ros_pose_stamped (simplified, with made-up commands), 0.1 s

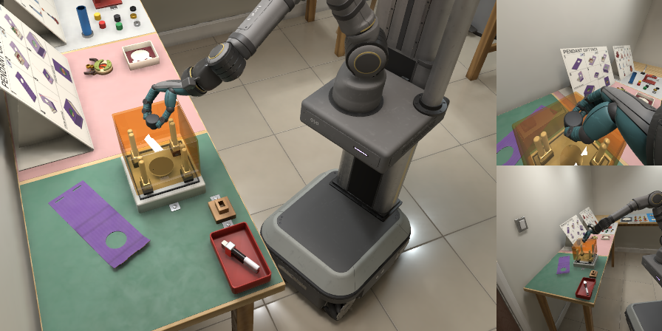R 587 -191 205, 64 3 -77, 5 -100 0, 25, tips 13 19 104, 18 56 105, 4 56 105. Base. Camera 1042 553 1008, -47 -46 -75, -71 71 1
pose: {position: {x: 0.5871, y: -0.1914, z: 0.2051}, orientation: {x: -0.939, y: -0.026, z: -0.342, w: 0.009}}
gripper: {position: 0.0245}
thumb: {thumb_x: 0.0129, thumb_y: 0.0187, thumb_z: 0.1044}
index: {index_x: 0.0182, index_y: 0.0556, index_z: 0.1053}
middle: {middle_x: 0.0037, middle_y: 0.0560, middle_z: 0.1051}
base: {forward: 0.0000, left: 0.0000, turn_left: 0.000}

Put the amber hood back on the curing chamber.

pose: {position: {x: 0.5871, y: -0.1912, z: 0.1848}, orientation: {x: -0.939, y: -0.025, z: -0.342, w: 0.009}}
gripper: {position: 0.0096}
thumb: {thumb_x: 0.0157, thumb_y: 0.0387, thumb_z: 0.0994}
index: {index_x: 0.0173, index_y: 0.0429, index_z: 0.1013}
middle: {middle_x: 0.0034, middle_y: 0.0494, middle_z: 0.1032}
base: {forward: 0.0000, left: -0.0001, turn_left: 0.000}
